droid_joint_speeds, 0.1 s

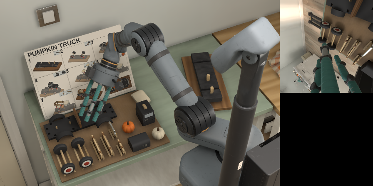R joints -33 31 52 84 21 83 -98, 549 296 181, -26 65 -71, 68 -40 -62, 48. Torso joints 828. Base. Camera -516 731 1519, 58 -36 -73, -55 -83 -2

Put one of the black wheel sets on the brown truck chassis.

[-0.15, 0.35, 0.21, 0.36, 0.77, -0.32, 0.19, 0.63, 0.000, 0.000, 0.000, 0.00]
